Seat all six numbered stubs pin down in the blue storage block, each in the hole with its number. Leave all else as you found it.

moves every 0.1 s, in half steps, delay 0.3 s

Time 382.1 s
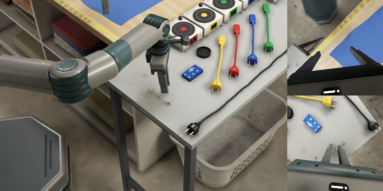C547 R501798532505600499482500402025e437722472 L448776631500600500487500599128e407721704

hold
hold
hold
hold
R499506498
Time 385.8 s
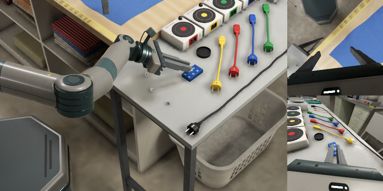C547 R525795557583553517520500402012e438733470 L448776631500600500487500599128e407722704

hold
hold
hold
R499504498
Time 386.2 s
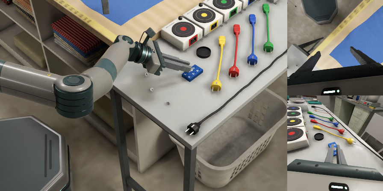C547 R525795556583553517520500402012e438733470 L448776631500600500487500599128e407721704

R499508498
R497512500
R497510500
R498508501
R498506501
R498506501
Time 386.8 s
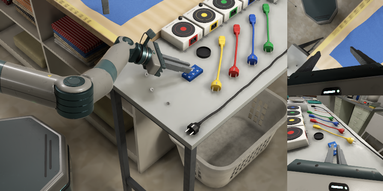C547 R525796556583553517520500402012e438735470 L448776631500600500487500599128e407722704

R497504500
R497502500
hold
hold
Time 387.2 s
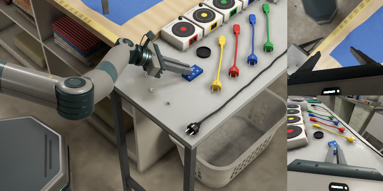C547 R525798556583553517520500402012e438736470 L448776631500600500487500599128e407722704

hold
R497498500500500500510
R497498500500500500507
hold
hold
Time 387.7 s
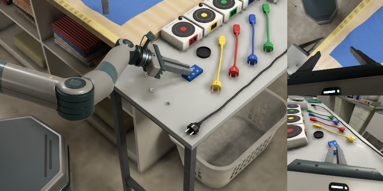C547 R525798556583553517520500402012e438736470 L448776631500600500487500599128e407722704

hold
hold
R493484497499504506500
R487472492498508511500
R475466486497518524500e505444521
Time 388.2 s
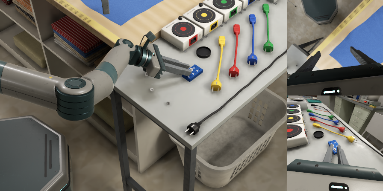C547 R525799556583553517520500402019e438736470 L448776631500600500487500599128e407722704

R461470476496526535506
R448478468496536550500
R436486462497542558500
R429494460502548565500
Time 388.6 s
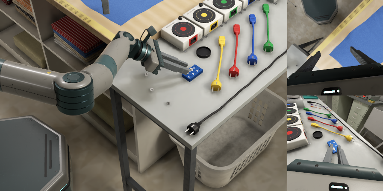C547 R521794554577563509510501401019e438728472 L448776631500600500487500599128e407721704

R427498459508548566500
R424506459513548567500e504488517
R424510459516548564500
R429514462519544558500
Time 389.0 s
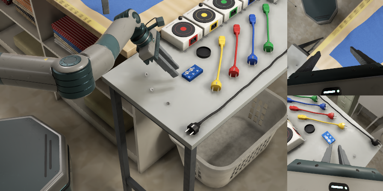C547 R510793547549587492483501401025e439720477 L448776631500600500487500599128e407721704

R437518467519540550500
R451522473518530539500
R464524481513522528500
R479518488509512516500
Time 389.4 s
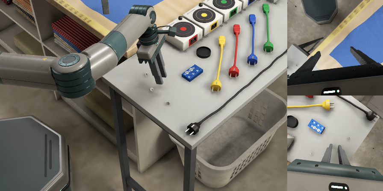C547 R497795540513599494456501410025e439721475 L448776631500600500487500599128e407721704

R489506495503506508500
hold
hold
R498498501
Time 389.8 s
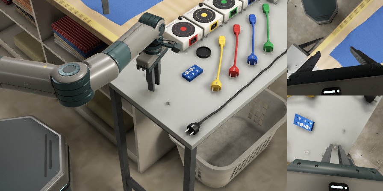C547 R493799538500600500448500415025e438725472 L448776631500600500487500599128e407721704

hold
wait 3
R497508500500502500500
R499516498502504499500
R499522498
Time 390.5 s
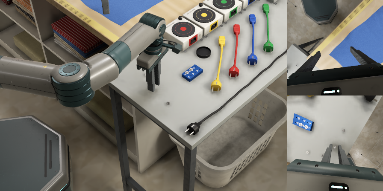C547 R493799538500600500447500415025e438725473 L448776631500600500487500599128e407721704

R499520498
R497516500
R497510500
hold
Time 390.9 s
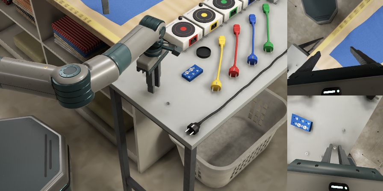C547 R493802538500600500446500416025e438727472 L448776631500600500487500599128e407721704

hold
R498500501500500500476
hold
R498498501
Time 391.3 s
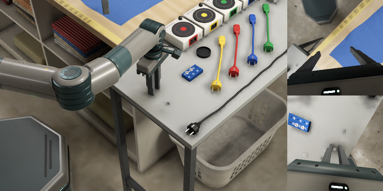C547 R493804538500600500446500416025e438727472 L448776631500600500487500599128e407721704

hold
hold
hold
R504482502497498495500
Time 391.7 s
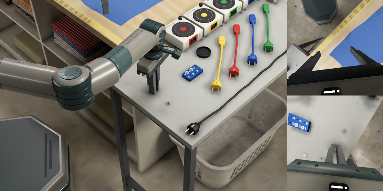C547 R493804538500600500446500416012e438728472 L448776631500600500487500599128e407721704

R515466507493494490500
R533454518488486479500
R553454529482478468500
R572460539477470455500
R587466546476466446500e514470554
R594474549479462439500
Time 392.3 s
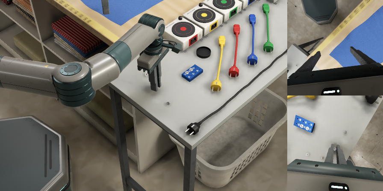C547 R497799540508600496450500413012e440723476 L448776631500600500487500599128e407721704

R595480550481460435500
R595486550485460434500
R592492553490460434500
R585498547493464439500
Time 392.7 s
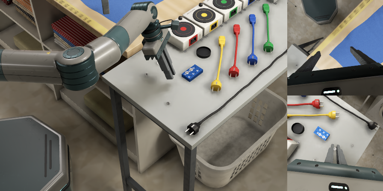C547 R513793547541590487470500405012e442719484 L448776631500600500487500599128e407721704

R572506542498468445500e507548500
R555510532500474458500e506548498
R536516523501480470500e506542501
R518510512502488482500
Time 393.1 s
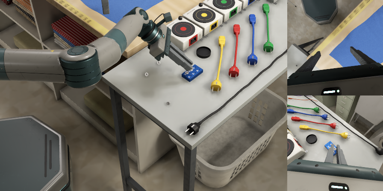C547 R529792556574567494493500400012e443725486 L448776631500600500487500599128e407721704

R505506504
hold
hold
hold
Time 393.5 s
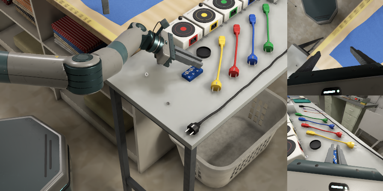C547 R536795560585553503504500400012e444730486 L448776631500600500487500599128e407721704

hold
R500498497
hold
hold
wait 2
